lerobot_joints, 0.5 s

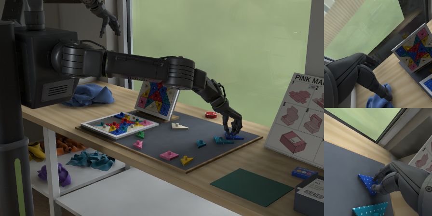R joints 81 48 -106 71 52 -49 75, 641 -379 33, 0 0 -100, 87 -50 0, 8, tips 12 29 105, 20 48 106, 5 50 105, -8 34 56, -18 33 50. L joints 139 50 -121 108 91 -67 56, 529 209 364, 0 0 -100, -100 0 0, 81, tips 13 10 103, 18 -89 104, 3 -90 105, -11 -90 102, -24 -88 86. Torso joints 671. Base. Camera -681 -1322 624, 68 68 -29, 71 -71 0
{"right_j1.pos": 80.9, "right_j2.pos": 48.2, "right_j3.pos": -106.2, "right_j4.pos": 70.9, "right_j5.pos": 52.3, "right_j6.pos": -49.2, "right_j7.pos": 74.8, "right_grip.pos": 9, "right_thumb_x.pos": 12.4, "right_thumb_y.pos": 28.6, "right_thumb_z.pos": 104.8, "right_index_x.pos": 20.0, "right_index_y.pos": 47.8, "right_index_z.pos": 106.0, "right_middle_x.pos": 4.9, "right_middle_y.pos": 49.5, "right_middle_z.pos": 105.5, "right_ring_x.pos": -8.0, "right_ring_y.pos": 34.2, "right_ring_z.pos": 55.5, "right_little_x.pos": -17.8, "right_little_y.pos": 33.1, "right_little_z.pos": 50.0, "left_j1.pos": 139.4, "left_j2.pos": 49.9, "left_j3.pos": -120.7, "left_j4.pos": 108.3, "left_j5.pos": 91.2, "left_j6.pos": -67.5, "left_j7.pos": 56.1, "left_grip.pos": 100, "left_thumb_x.pos": 12.6, "left_thumb_y.pos": 10.3, "left_thumb_z.pos": 103.3, "left_index_x.pos": 17.7, "left_index_y.pos": -89.0, "left_index_z.pos": 104.3, "left_middle_x.pos": 3.3, "left_middle_y.pos": -89.5, "left_middle_z.pos": 105.2, "left_ring_x.pos": -10.5, "left_ring_y.pos": -90.1, "left_ring_z.pos": 102.1, "left_little_x.pos": -23.7, "left_little_y.pos": -87.9, "left_little_z.pos": 85.7, "t1.pos": 670.6, "forward.pos": 0.0, "left.pos": 0.0, "turn_left.pos": 0.0}

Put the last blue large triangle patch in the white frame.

{"right_j1.pos": 82.7, "right_j2.pos": 49.5, "right_j3.pos": -105.7, "right_j4.pos": 73.3, "right_j5.pos": 53.0, "right_j6.pos": -51.2, "right_j7.pos": 74.0, "right_grip.pos": 0, "right_thumb_x.pos": 13.4, "right_thumb_y.pos": 36.8, "right_thumb_z.pos": 101.8, "right_index_x.pos": 19.0, "right_index_y.pos": 44.3, "right_index_z.pos": 104.1, "right_middle_x.pos": 4.9, "right_middle_y.pos": 46.6, "right_middle_z.pos": 103.8, "right_ring_x.pos": -8.0, "right_ring_y.pos": 34.2, "right_ring_z.pos": 52.2, "right_little_x.pos": -17.8, "right_little_y.pos": 33.1, "right_little_z.pos": 48.0, "left_j1.pos": 139.5, "left_j2.pos": 49.9, "left_j3.pos": -120.7, "left_j4.pos": 108.3, "left_j5.pos": 91.2, "left_j6.pos": -67.5, "left_j7.pos": 56.1, "left_grip.pos": 100, "left_thumb_x.pos": 12.6, "left_thumb_y.pos": 10.3, "left_thumb_z.pos": 103.3, "left_index_x.pos": 17.7, "left_index_y.pos": -89.0, "left_index_z.pos": 104.3, "left_middle_x.pos": 3.3, "left_middle_y.pos": -89.5, "left_middle_z.pos": 105.2, "left_ring_x.pos": -10.5, "left_ring_y.pos": -90.1, "left_ring_z.pos": 102.1, "left_little_x.pos": -23.7, "left_little_y.pos": -87.9, "left_little_z.pos": 85.7, "t1.pos": 670.6, "forward.pos": -0.2, "left.pos": 0.1, "turn_left.pos": 0.0}
